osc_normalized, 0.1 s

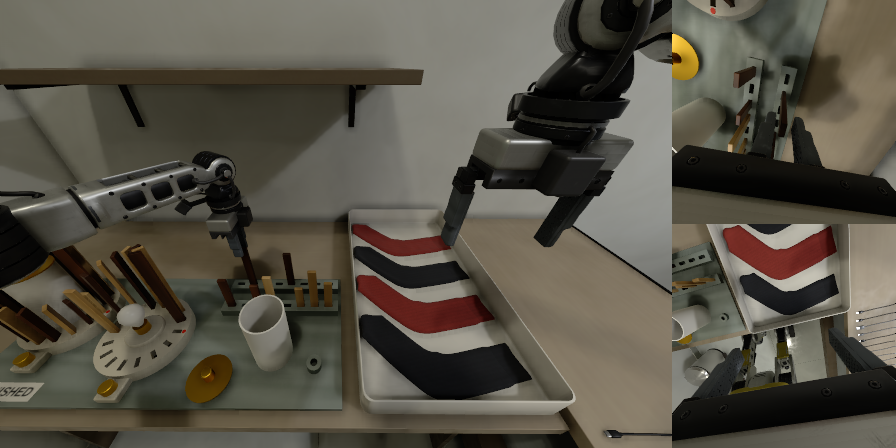R 353 -197 375, 0 0 -100, 0 -100 0, 110. L 549 251 172, 0 0 -100, 100 1 0, 22. Base. Camera 128 2 548, 82 2 -58, 2 -100 0

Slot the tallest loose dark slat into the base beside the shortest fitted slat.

[0.000, 0.000, 0.000, 0.000, 0.000, 0.000, -1.00, 0.000, 0.000, 0.000, 0.000, 0.000, 0.000, 1.00, 0.000, 0.000, 0.000]
